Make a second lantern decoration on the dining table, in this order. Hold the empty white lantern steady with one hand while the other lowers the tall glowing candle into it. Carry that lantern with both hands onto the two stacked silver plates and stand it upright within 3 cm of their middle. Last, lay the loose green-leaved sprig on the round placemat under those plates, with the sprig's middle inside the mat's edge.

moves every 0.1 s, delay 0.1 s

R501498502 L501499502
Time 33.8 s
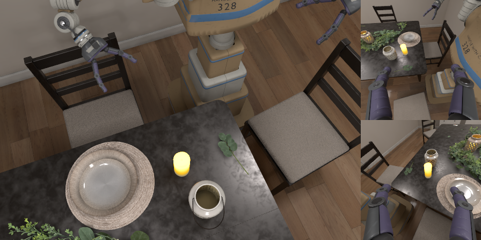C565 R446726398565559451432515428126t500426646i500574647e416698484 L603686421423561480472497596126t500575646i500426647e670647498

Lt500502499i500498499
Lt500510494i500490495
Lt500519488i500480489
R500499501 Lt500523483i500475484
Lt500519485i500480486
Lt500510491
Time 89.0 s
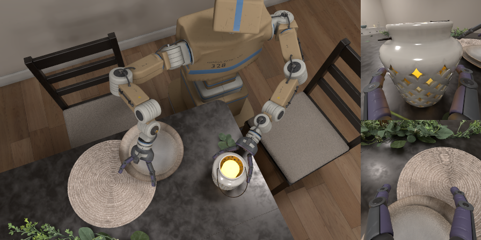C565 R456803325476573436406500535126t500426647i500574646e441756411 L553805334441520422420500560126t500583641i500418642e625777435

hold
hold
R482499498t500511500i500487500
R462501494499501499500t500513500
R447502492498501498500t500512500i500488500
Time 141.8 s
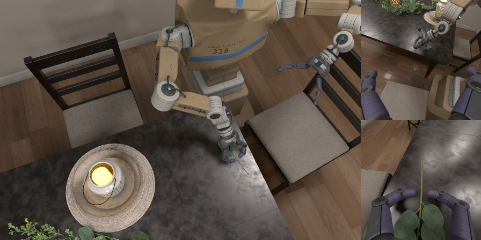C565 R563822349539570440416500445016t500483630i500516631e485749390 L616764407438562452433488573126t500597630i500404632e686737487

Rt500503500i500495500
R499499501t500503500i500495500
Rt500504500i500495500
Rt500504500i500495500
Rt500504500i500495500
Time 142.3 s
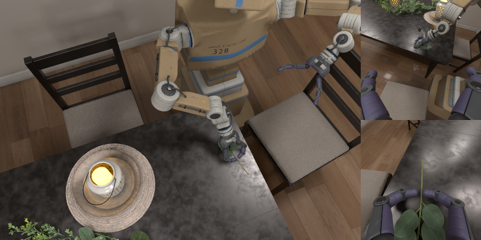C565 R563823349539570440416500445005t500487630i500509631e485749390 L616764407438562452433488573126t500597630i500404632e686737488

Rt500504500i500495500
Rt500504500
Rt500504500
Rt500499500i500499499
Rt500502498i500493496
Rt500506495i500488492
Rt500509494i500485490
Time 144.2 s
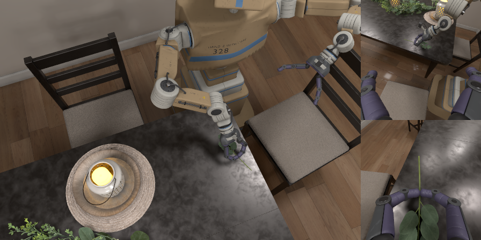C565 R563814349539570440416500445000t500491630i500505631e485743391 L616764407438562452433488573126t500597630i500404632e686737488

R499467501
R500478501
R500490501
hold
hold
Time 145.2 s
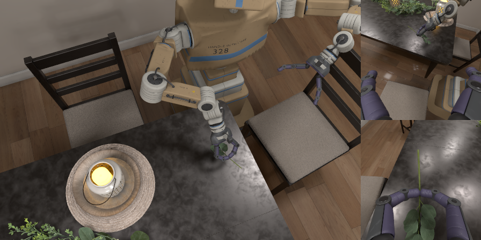C565 R546805343533570437411500454000t500490630i500505631e471739394 L616764407437562452433488573126t500597630i500404632e686737488

R448498483500509500500
R447497483500509500500
R447497483500509500500
R449498483500508501500
R449498483500509501500
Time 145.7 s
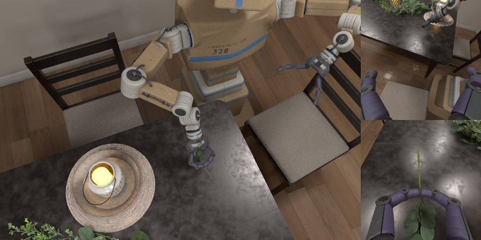C565 R518804334523570433405500468000t500490630i500505631e453741401 L616764407438562452433488573126t500597630i500404632e686737488

R449497483500509500500
R448497483499509500500
R449497483499508500500e481506513
R449497483500508501500e485503512
R449497483500509501500e488505510
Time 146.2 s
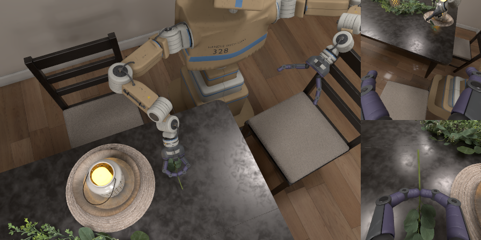C565 R492804324513570430402500482000t500490630i500505631e441745409 L616764407438562452433488573126t500597630i500404632e686737488

R449498483500509500500e490506508
R453500484499508500500e493505505
R460503487499507500500
R470510491500506501500
R481517495
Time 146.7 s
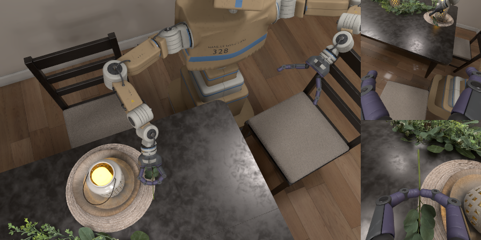C565 R469806316504570429400500495000t500490630i500505631e437748412 L616764407438562452433488573126t500597630i500404632e686737487

R492525498499502500500
R496530500499501500500
R500527501
R500520502t500505497
R501509502
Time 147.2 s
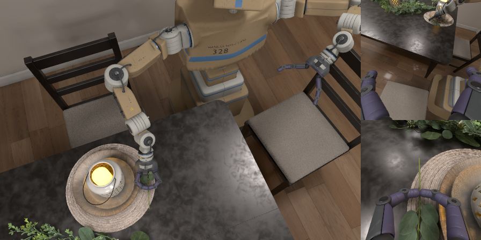C565 R466820315502570429400500497000t500491629i500504630e437753411 L616764407438562452433488573126t500597630i500404632e686737487

Ri500492495
Rt500505497i500491495
Rt500506496i500489493
Rt500507496
Rt500503498i500496496
Rt500494501i500507500
Rt500488501i500516501
Ri500518501
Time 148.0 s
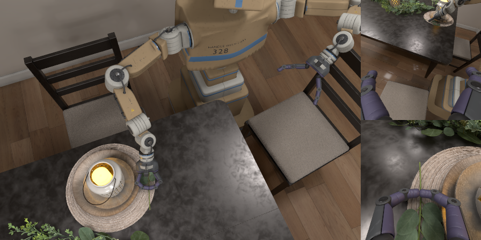C565 R467820315502570428400500496002t500487630i500506628e438753411 L616764407438562452433488573126t500597630i500404632e686737487

Ri500518502
Ri500516502
Ri500515503
hold
R495502502t500501500i500513504
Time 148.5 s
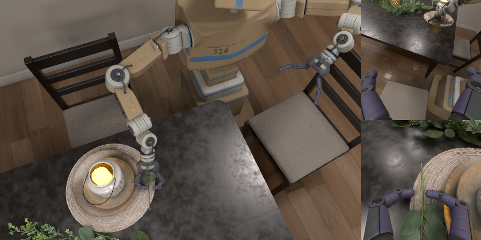C565 R468819315502570428400499496021t500480630i500517628e438753411 L616764407438562452433488573126t500597630i500404632e686737487

hold
Ri500512504
Ri500512504
Ri500512505
hold
R494501502
R493494504i500512504
R491485506
R492475510500500498500
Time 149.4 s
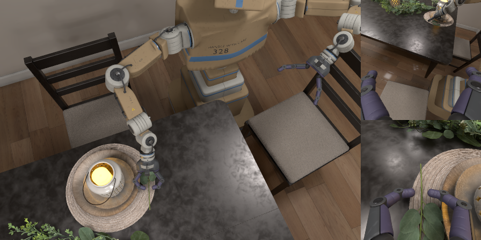C565 R466817316501570429400499497030t500480630i500527634e436752412 L616764407437562452433488573126t500597630i500404632e686737487

R497464512500500498500i500498499
R499456515i500491497
R500452517i500490497
R500451519
R500451519e498485506
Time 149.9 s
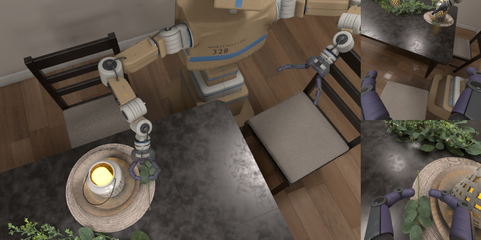C565 R465796324503570428400501497024t500480630i500521631e432748418 L616764407438562452433488573126t500597630i500404632e686737487

R499452518e501483503
R499454517e502484502
R500471512
R501487505
hold
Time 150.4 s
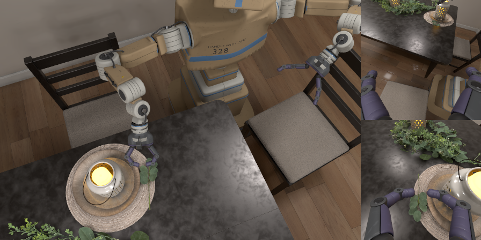C565 R465780330503570429400501497022t500481630i500520631e431743420 L616764407438562452433488573126t500597630i500404632e686737487

R500498501
hold
hold
hold
hold
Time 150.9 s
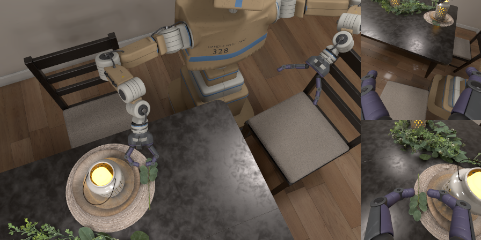C565 R464780330503570429400501497022t500481630i500520631e431743420 L616764407438562452433488573126t500597630i500404632e686737487

hold
hold
hold
hold
hold
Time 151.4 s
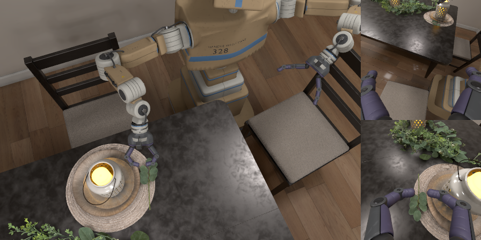C565 R464780330503570429400501497022t500481630i500520631e431743420 L616764407438562452433488573126t500597630i500404632e686737487

done
